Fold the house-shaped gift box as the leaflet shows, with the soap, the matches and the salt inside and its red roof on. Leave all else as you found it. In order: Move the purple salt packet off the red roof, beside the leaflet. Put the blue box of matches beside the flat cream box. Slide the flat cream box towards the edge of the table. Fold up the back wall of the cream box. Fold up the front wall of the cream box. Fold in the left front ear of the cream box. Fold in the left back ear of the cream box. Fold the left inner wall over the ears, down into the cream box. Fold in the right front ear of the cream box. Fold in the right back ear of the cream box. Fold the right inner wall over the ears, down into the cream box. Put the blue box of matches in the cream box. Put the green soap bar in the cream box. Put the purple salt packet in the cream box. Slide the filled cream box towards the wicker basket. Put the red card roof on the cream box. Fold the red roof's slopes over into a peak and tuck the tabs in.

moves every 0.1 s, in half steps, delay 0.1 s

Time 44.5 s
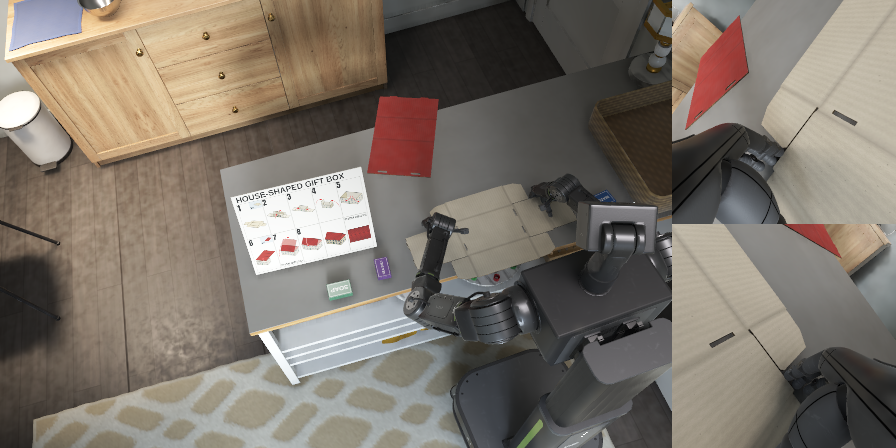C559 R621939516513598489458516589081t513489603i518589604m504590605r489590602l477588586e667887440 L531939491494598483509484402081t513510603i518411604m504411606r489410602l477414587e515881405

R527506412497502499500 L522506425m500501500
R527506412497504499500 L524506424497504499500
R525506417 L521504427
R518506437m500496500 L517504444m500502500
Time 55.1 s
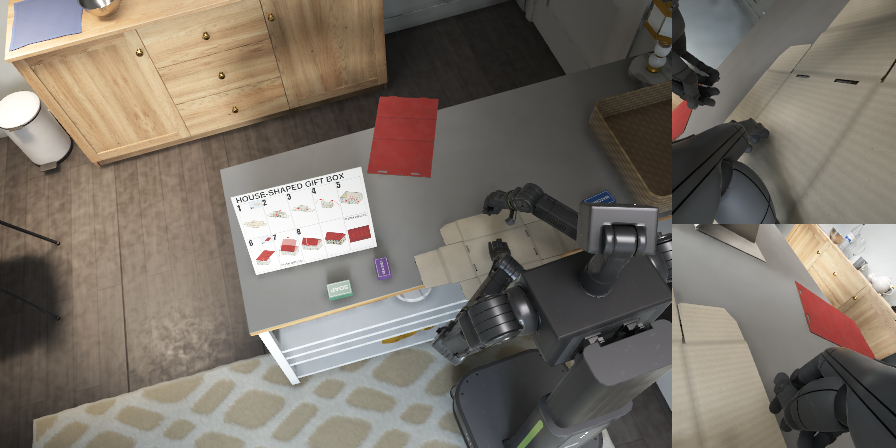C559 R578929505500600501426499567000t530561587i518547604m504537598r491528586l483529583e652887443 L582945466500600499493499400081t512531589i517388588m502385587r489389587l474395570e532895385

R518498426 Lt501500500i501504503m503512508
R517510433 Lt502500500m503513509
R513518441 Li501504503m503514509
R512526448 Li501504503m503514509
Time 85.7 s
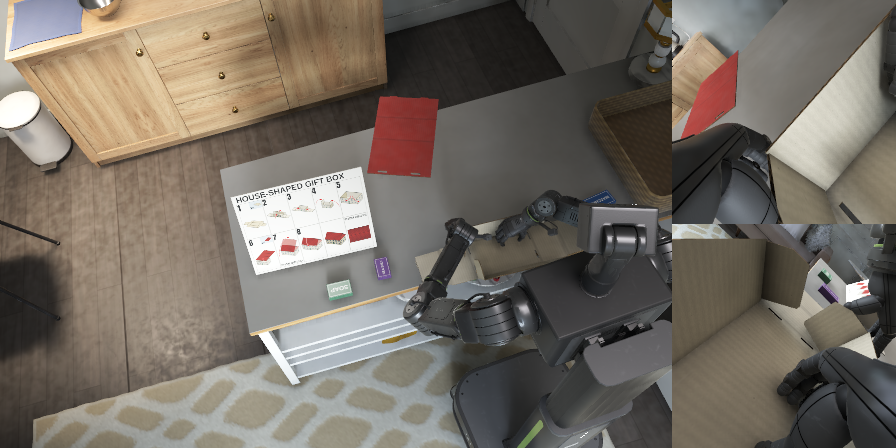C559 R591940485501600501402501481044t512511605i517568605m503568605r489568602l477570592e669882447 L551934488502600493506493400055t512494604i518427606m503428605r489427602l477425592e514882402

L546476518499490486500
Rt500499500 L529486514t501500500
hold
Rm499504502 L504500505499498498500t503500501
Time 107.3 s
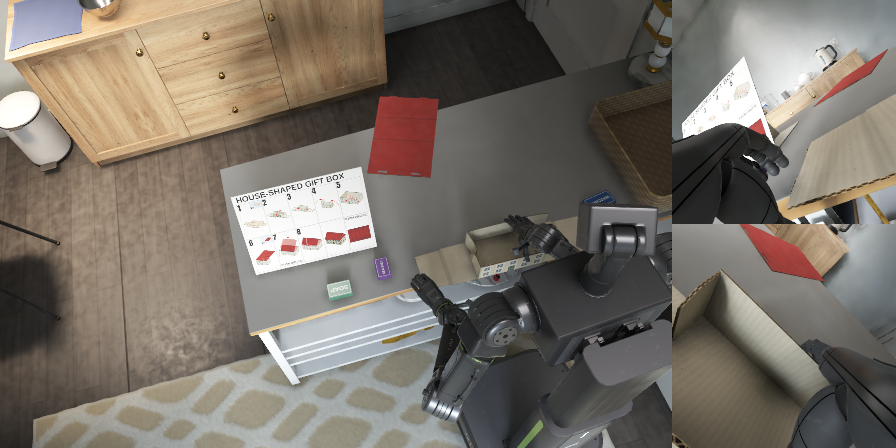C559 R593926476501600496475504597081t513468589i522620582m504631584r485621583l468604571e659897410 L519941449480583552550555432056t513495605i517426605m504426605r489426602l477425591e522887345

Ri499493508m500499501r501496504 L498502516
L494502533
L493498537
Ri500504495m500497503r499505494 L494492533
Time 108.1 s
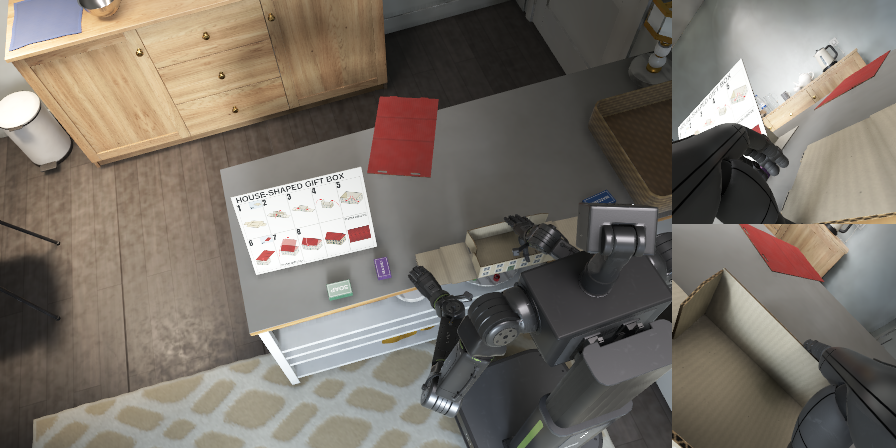C559 R594927476501600497475504597081t514468589i522624578m504629585r484624579l468604571e659897410 L518937455480583552550554432057t512496605i517426605m504426605r489426602l477425591e520887348

Ri502504493m500499501r500504493 L516406507506518467500e422450483
Ri501498503m500500501r502499502 L526404511502520461500e413446498
Rm501498503r501498503 L540412514496518463500t500499499e420452515
Ri500497504m502497504r501498503 L554422517488516470500
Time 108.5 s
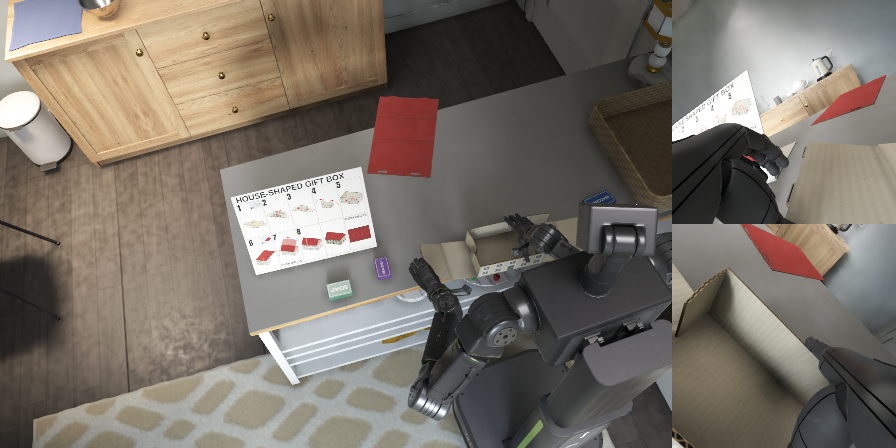C559 R593927476501600496475504597081t514468589i523624576m503630584r485625578l468604571e659897410 L521923456498583555552548429057t512496605i517426605m504426605r489426602l477425591e509881347

Rm502496505r500498502 L568434518485518478500
Ri499500500 L577444521481522484500t501498500
Ri500503496m502497504r500498502 L585452524481530486500
R502510499 L593460528483538490500
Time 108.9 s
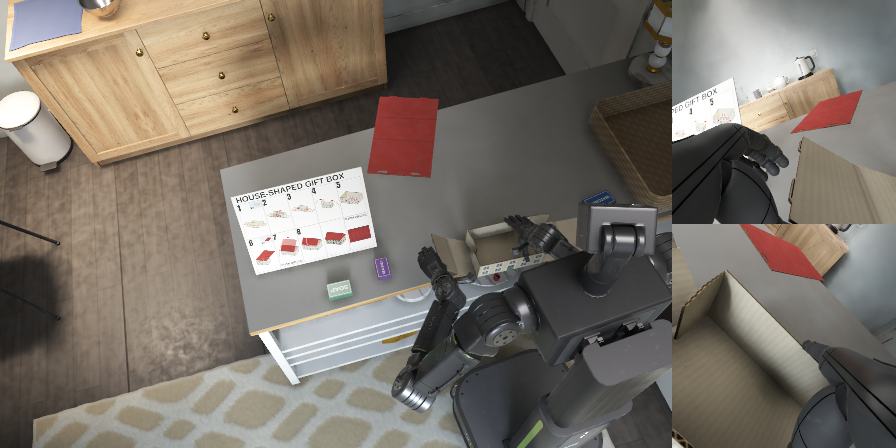C559 R593927476501600496476504597081t514468589i523623579m504629586r485622581l468604571e659897410 L529913459512586550551538423056t512495604i517426605m504426605r489426602l477425591e503878351

Ri500498502m499501498 L595470529486546491500t502499501
Rm499505493 L595480527488552492500
Ri500496505m499505493 L580494522493554494500
Rm499505492 L563508518497556497500
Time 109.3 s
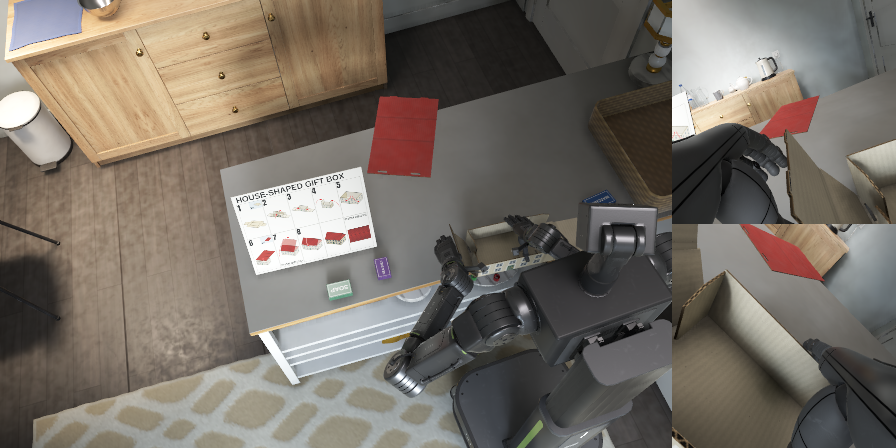C559 R593927476501600496475504597081t514468589i522622579m503631583r485622582l468604571e659897410 L543908463525589538535528411055t512494604i517426605m504426605r489426602l477425591e499878362

Ri500496505m500500499r501499501 L547522516502556499500
Ri500494507m501497504r501499502 L536530514504558500500t500501500i501500500
L531534513504560500500
L529536512506560500500
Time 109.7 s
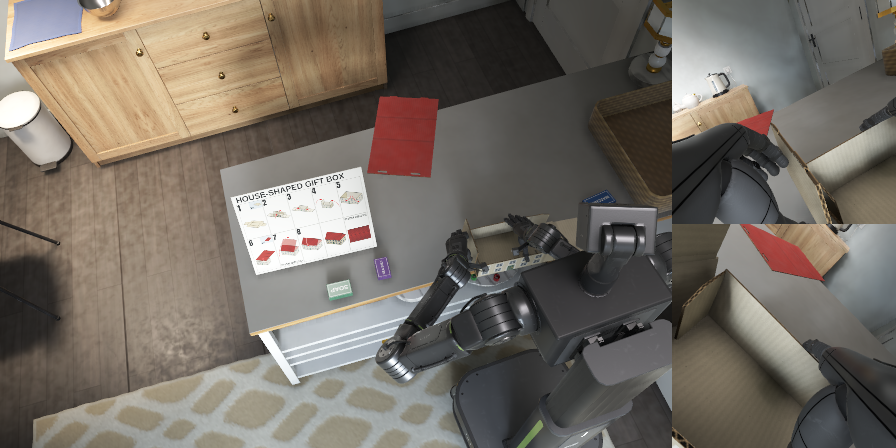C559 R593927476501600496475504597081t514468589i522621580m503631584r485622582l468604571e659897410 L553910465537589527504528404055t513494605i517426605m504426605r489426602l477425591e493873372

Ri500499501m500502498r499501499 L527536513507560502500
Rm500505493r499504493 L523534515512558504500
Ri500498501r498504493 L519530514521552509500
Ri500497503m500499501r499504493 L514526514529546512500
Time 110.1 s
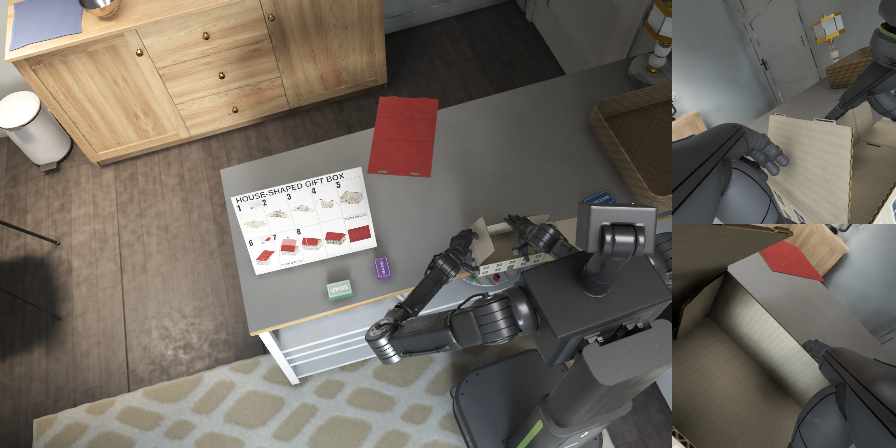C559 R593927476501600496475504597081t514468589i522622580m504632582r485623580l468604571e659897410 L557915467543588519478531408056t513495605i518425605m504426605r489426602l477425591e488867380

Ri501495505m500496505r500502498 L513522512534544516500i500502501
Ri501495506m500495506r501500500 L514522509539542517500
L517522510540540521500
L519526510540536525500i501501500
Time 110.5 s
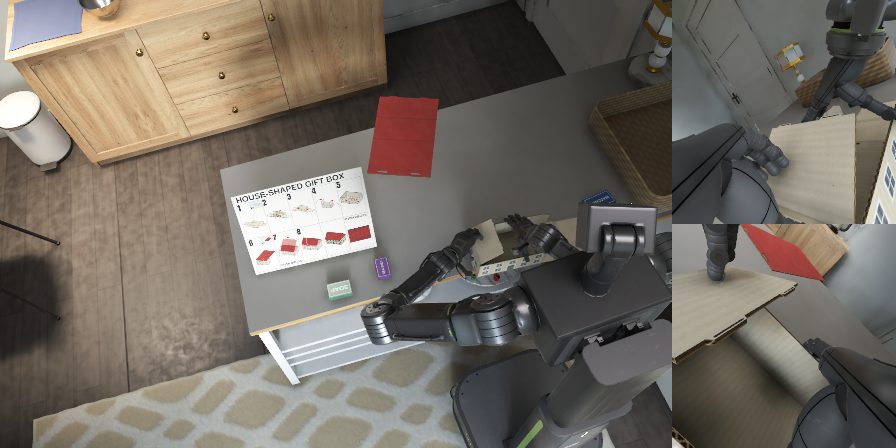C559 R593927476501600496475504597081t514468589i522621580m504630584r485625578l468604571e659897410 L559918469542588523454543422056t513495605i517427606m504426605r489426602l477425591e486860390

L521526509531536529500
L521526509519536531500
L518526508501538534500i501500500
L516528507487538537500
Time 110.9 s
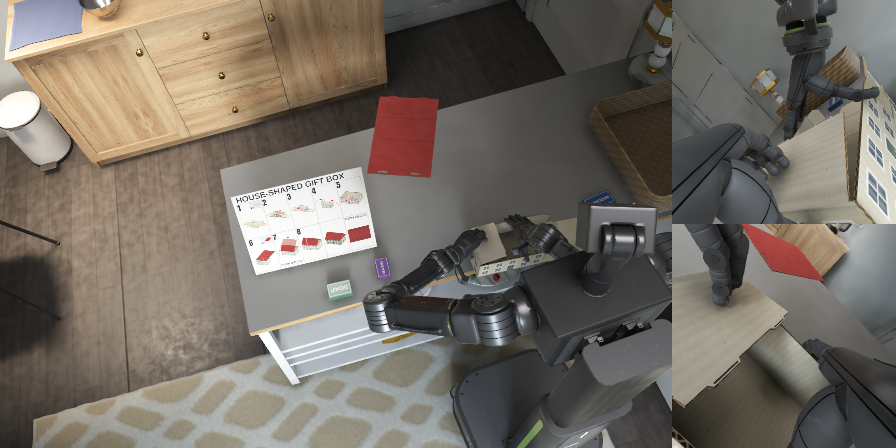C559 R593927476501600496476504597081t514468589i523621580m504629585r485625578l468604571e659897410 L562922471535588532433547443055t513495605i518427606m504426605r489426602l477425591e487856401

L510534503478534543500
L504542500473530547500t500499500
L499544498477520539500t500494500i500504500r500504500l500504501
L499548496482512531500t501485499i501510500m502506501r500501500l500500501
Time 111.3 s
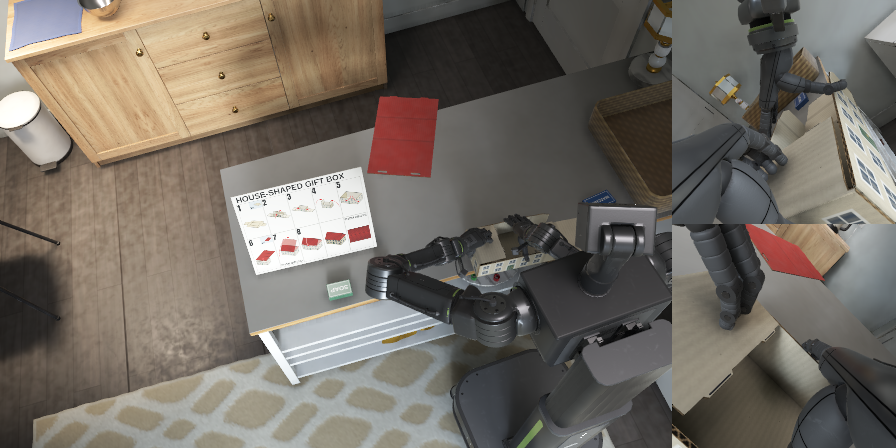C559 R593927476501600496476504597081t513468589i522621580m504629585r485625578l468604571e658897410 L563923471525594521418532452060t513496605i517423605m502423603r489426602l477425591e490844415

Ri500498502r500497503 Lt501477498i501517501m502510502r500499500l500499500
Ri500497504 Lt500505500i502508502m502506503r500499500
R500506504500500500500i500495506 L501506504500500500500t500509500i502510502m503508504
Ri500493508r500499502 L502504506t500511499i502512502m503510504
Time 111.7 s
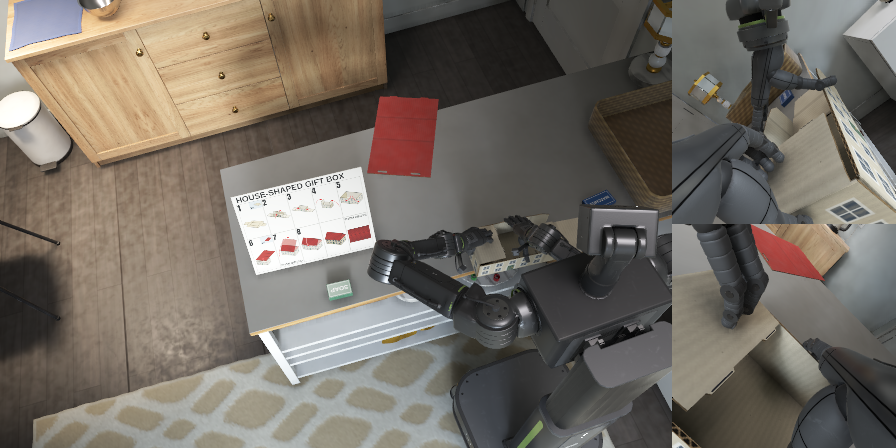C559 R593927476501600496476504597081t513468589i523622579m504629585r485623580l468604571e658897410 L562923471519597518414525456055t513487605i515418604m501420602r489425602l477425591e492838421

R502506506i500491510r500498503 Lt500505500i502514502m503512504
Ri499490510 Lt500501500i501512501m502511503
Lt500499500i501510500m502510502
Lm501509501
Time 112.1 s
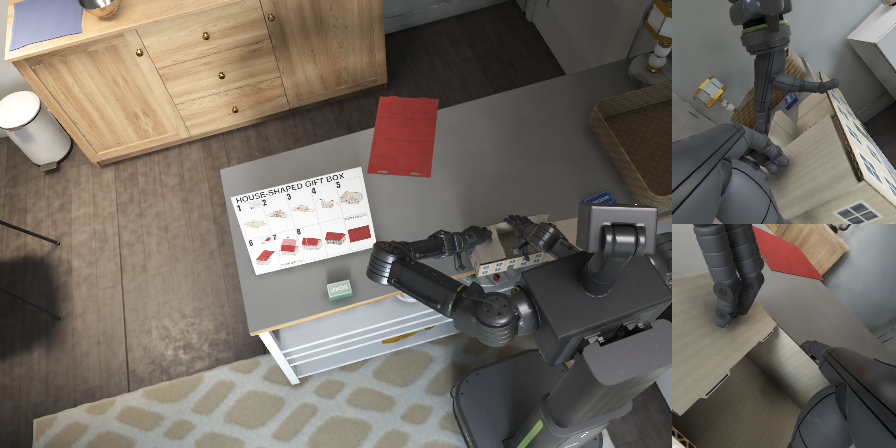C559 R593926477501600496476504597081t514468589i523620582m504629585r485621583l468604571e658897411 L562922472522596519414528457058t513496604i518426606m504425606r489426602l477425591e491838420

Ri499501498r500501499
Ri498503497
Ri498503496 Li500505500m500508499
R502506499i497501499 Li500504500m500508499
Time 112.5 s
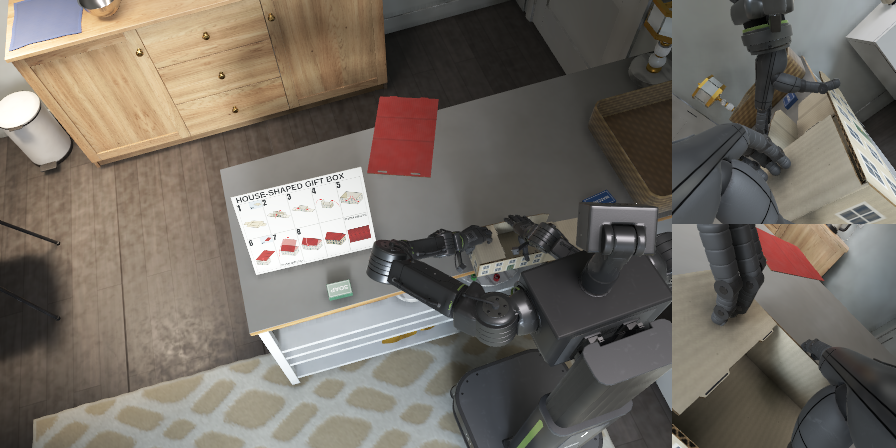C559 R594927476501600496476504597081t514468589i522622579m504629585r485622582l468604571e658897410 L562921472521596519414527456055t513495604i519429605m504426606r489426602l477425591e491838420

Ri500499501r500500499 Li499504500
Ri502502496r500501497 L501514497496498501500i499503500
R501504502i504504493r500500499 L499512496496492495500
R501502502503502501500i505504493 L497508497494484490500i500502500
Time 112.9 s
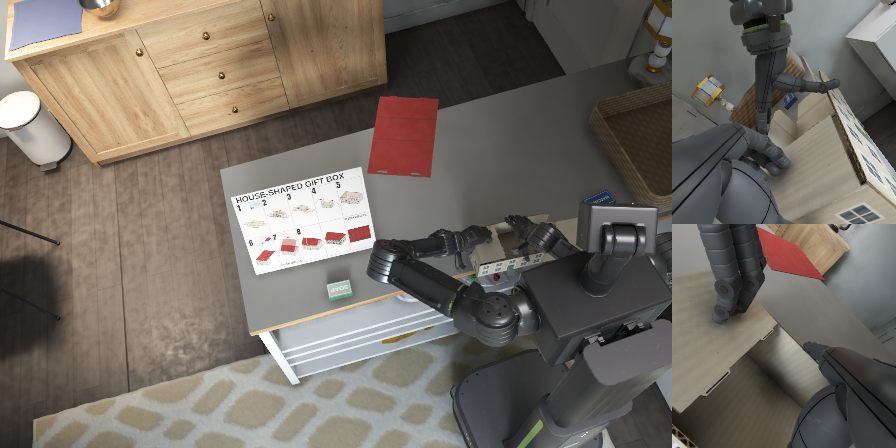C559 R594927476501600496476504597081t514468589i522622579m504629585r485622581l468604571e658897411 L562921472521596519414527456055t513495604i518429605m504426606r489426602l477425591e492837420

R501500504i503504493r500499502 L492504497494478485500m500507499
R501498504504504500500i499500500 L492500497494474481500i500501500
Ri498499502r500499503 L492492497496474478500i500497500
Ri498498503r500498503 L493492494497474477500i500496500m500502499
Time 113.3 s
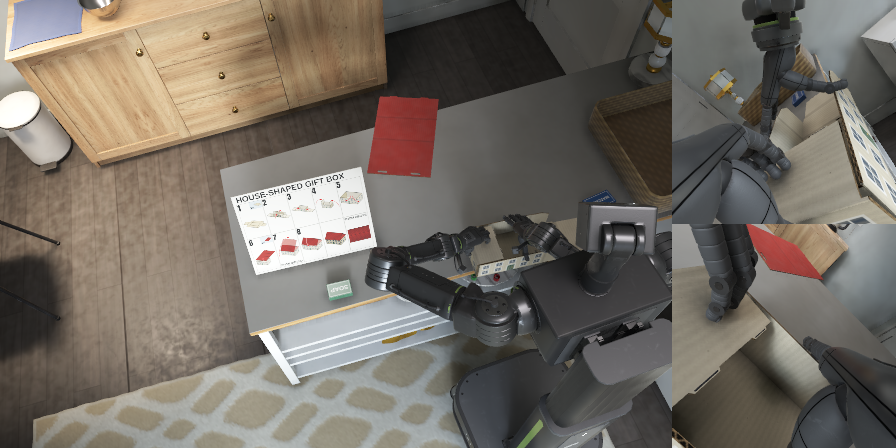C559 R593926477501600496477504597081t514468589i524624577m504629585r485622581l468604571e658897410 L561922472527595519422532447053t512496604i518430605m504431605r489426602l477425591e488843413

Ri499498502r500498503 L493492494497474477500m500500499
Ri499498502r500497503 L491492495497474477500t501498501m500499500
R500506500i499498502 L492492497497474475500m500498501
R501508502r500500499 L492492497497474477500m500497501
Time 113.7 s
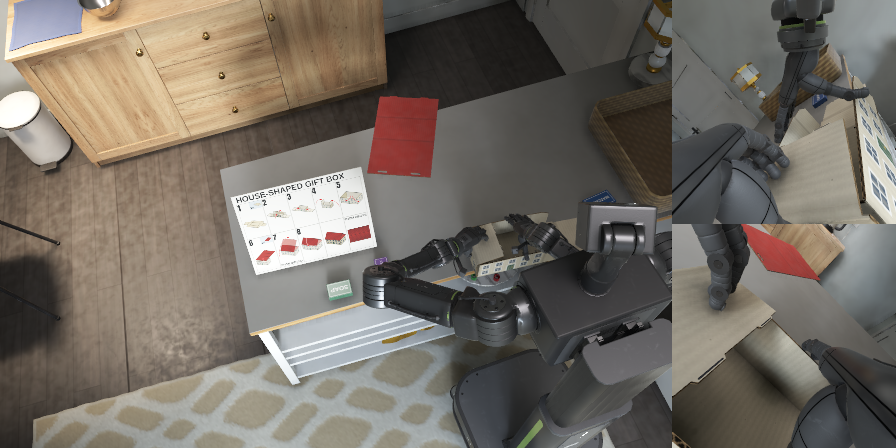C559 R593926477501600497477503597081t514468589i523621580m504629585r485621583l468604571e658897410 L561920471534592521432539438055t512496604i518427605m504431604r489426602l477425591e486848406

R501510502498500501500 L495496498498480484500
R503512501r500501498 Lm499498500
Ri500499502 Lm499498500
R502510499 L500502500499498498500t500500499
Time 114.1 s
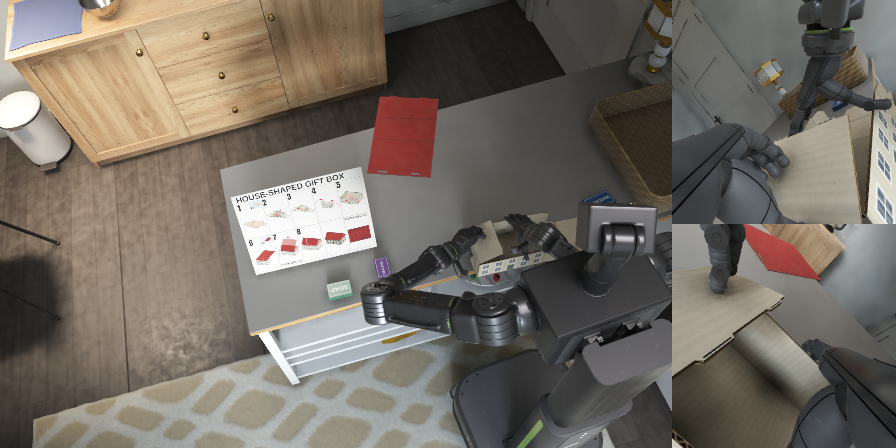C559 R593926477501600497477503597081t513468589i522622580m504629585r485622581l468604571e658897411 L560919471540588524443545431055t513495605i518426605m503428605r489426602l477425591e486854398

Lm500499500
hold
Ri500501498r500498504 Li499500500
Ri501503495r500495507
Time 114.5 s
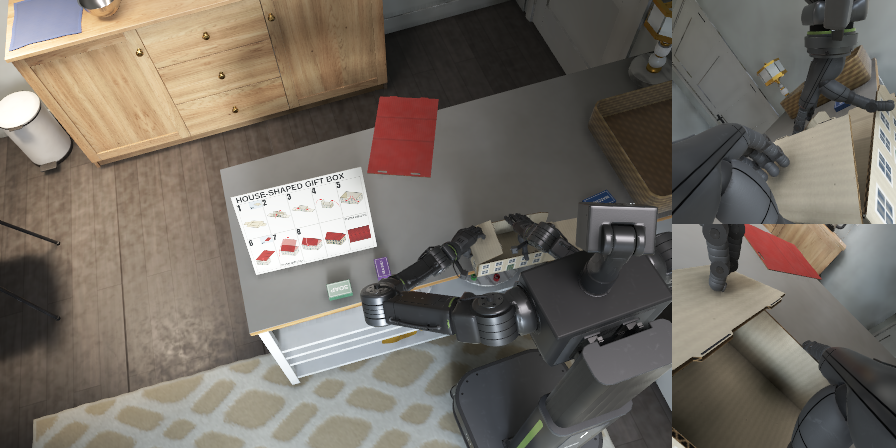C559 R593926477501600496477504597081t513468589i522622579m504629585r485622580l468604571e658897411 L559919471541588524444545430055t513494604i518426605m503427605r489426602l477425591e485854398

Ri501504493
Ri502504493r501493507
R504508499497500499500i501502497r501495505 L503504501503502501500
Ri500499501r500499501 L507508502510506504500
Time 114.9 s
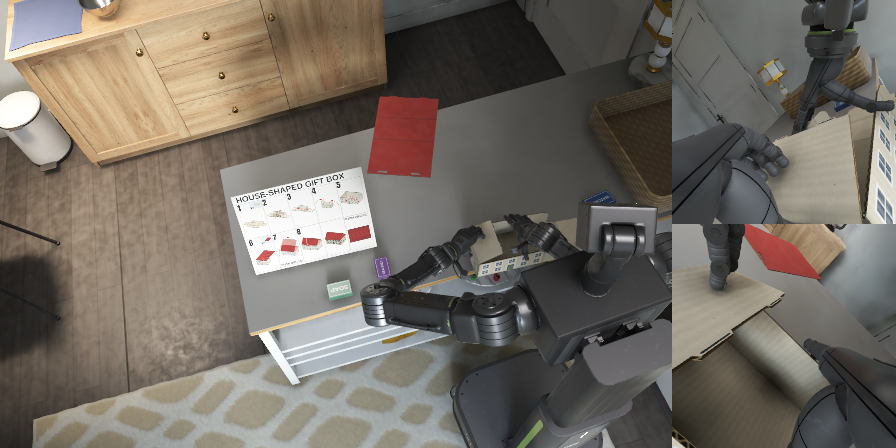C559 R593926477501600497477503597081t513468589i523624576m504629585r485621583l468604571e658897411 L559919471541588524444545430056t513495604i517426605m503427605r489426602l477425591e485854398

L510514503520512512500
L514518503527516515500i501500500
Ri499501499r500501499 L514520503529520519500i501501500
Ri499504495r499501498 L517520504519524520500
